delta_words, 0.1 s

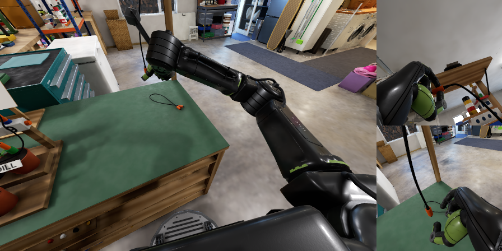R -143 227 460, -66 69 31, 46 5 89, 19, tips 16 23 106, 17 71 108, 6 43 74, -10 40 66, -22 39 59. L -220 -246 471, 6 0 100, 0 100 0, 1, tips 18 -34 106, 18 -56 108, 6 -45 62, -10 -43 56, -22 -42 51. Base. Camera 485, 0 74 67, 100 0 0

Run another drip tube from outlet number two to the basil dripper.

R left 7 up 1 away 5 tipaway 1 open 1t500500500i500500500m500500500r500500500l500500500 L right 0 close 1t501493497i501507496r500500500l500500500 B500500500
